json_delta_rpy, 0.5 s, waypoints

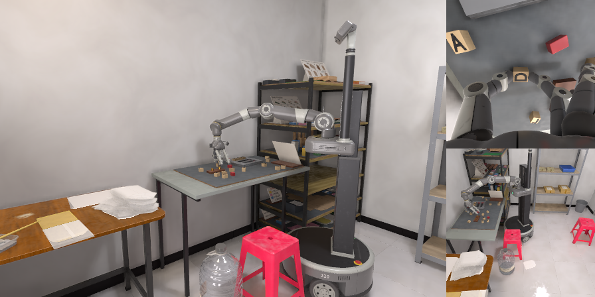R 804 48 44, -5 4 -100, -77 64 6, 28, tips 0 -27 176, 30 118 163, 0 25 178, -30 118 163. Base. Camera 26 1887 491, 37 -92 -17, -93 -37 -1

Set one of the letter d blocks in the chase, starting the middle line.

{"arm": {"position": {"x": -22.3, "y": -25.9, "z": 47.9}, "rotation": {"roll": -0.2, "pitch": -0.2, "yaw": -28.4}, "grip": 0.09, "thumb": {"thumb_x": 0.0, "thumb_y": 3.7, "thumb_z": -0.8}, "index": {"index_x": 0.0, "index_y": -3.2, "index_z": 2.4}, "middle": {"middle_x": 0.0, "middle_y": -5.5, "middle_z": -1.4}, "ring": {"ring_x": 0.0, "ring_y": -8.4, "ring_z": 5.6}}}
